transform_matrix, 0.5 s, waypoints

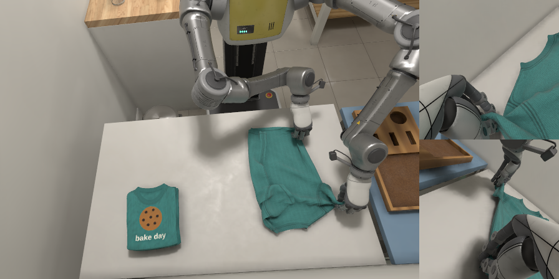R 513 129 23, -1 0 -100, 100 0 -1, 0, tips 19 53 130, 27 64 136, 6 62 134, -11 57 132. L 809 197 36, 0 0 -100, -99 17 0, 0, tips 19 -52 130, 27 -64 137, 4 -56 135, -11 -53 131. Base. Camera 964 -202 938, -45 -4 -89, 8 99 -8
right matrix: 0.003 1.000 -0.007 0.513 1.000 -0.003 0.003 0.129 0.003 -0.007 -1.000 0.023; gripper: 0.000; thumb: 0.019 0.053 0.130; index: 0.027 0.064 0.136; middle: 0.006 0.062 0.134; ring: -0.011 0.057 0.132
left matrix: -0.170 -0.985 0.001 0.809 -0.985 0.170 -0.003 0.197 0.003 -0.001 -1.000 0.036; gripper: 0.000; thumb: 0.019 -0.052 0.130; index: 0.027 -0.064 0.137; middle: 0.004 -0.056 0.135; ring: -0.011 -0.053 0.131
base: 0.000 0.000 0.000

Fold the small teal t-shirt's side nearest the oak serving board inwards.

right matrix: 0.003 1.000 -0.008 0.513 1.000 -0.003 0.004 0.129 0.004 -0.008 -1.000 0.022; thumb: 0.023 0.084 0.110; index: 0.020 0.036 0.123; middle: 0.006 0.050 0.129
left matrix: -0.170 -0.985 0.001 0.809 -0.985 0.170 -0.002 0.199 0.002 -0.001 -1.000 0.060; gripper: 0.035; thumb: 0.014 -0.021 0.134; index: 0.024 -0.075 0.135; middle: 0.007 -0.076 0.135; ring: -0.011 -0.073 0.131
